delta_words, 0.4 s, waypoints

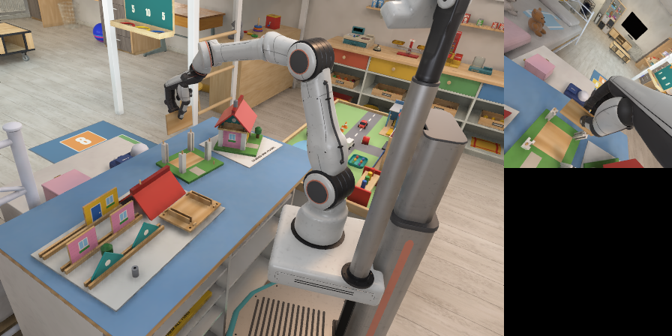R -226 614 1318, 3 100 2, -83 1 56, 0, tips 24 60 175, 31 82 177, 6 80 175, -14 57 94, -31 56 84. Base. Camera 819, 5 53 84, 100 -9 0

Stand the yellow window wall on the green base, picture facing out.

R down 20 away 1 open 1t501523490i499489496m500491496r500500500l500500500 B500500500
